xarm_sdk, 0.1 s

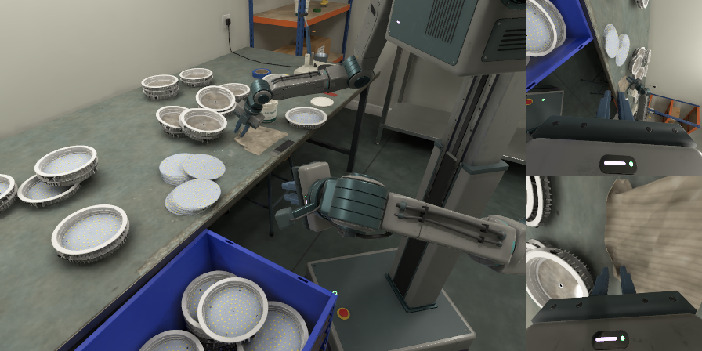R 488 -497 782, 38 -28 -88, -71 52 -47, 20. L 463 171 1003, 24 -83 -51, 10 -50 86, 12. Camera 607 657 1412, -15 -79 -59, -98 19 -1
right.set_servo_cartesian([487.9, -496.6, 782.5, -152.2, -0.1, -126.2])
right.set_gripper_position(152)
left.set_servo_cartesian([462.7, 171.2, 1002.7, 120.8, -1.9, 14.8])
left.set_gripper_position(96)

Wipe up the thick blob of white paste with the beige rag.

right.set_servo_cartesian([492.2, -500.2, 771.6, -152.1, -0.1, -126.1])
left.set_servo_cartesian([462.6, 171.3, 1002.7, 120.8, -1.9, 14.8])
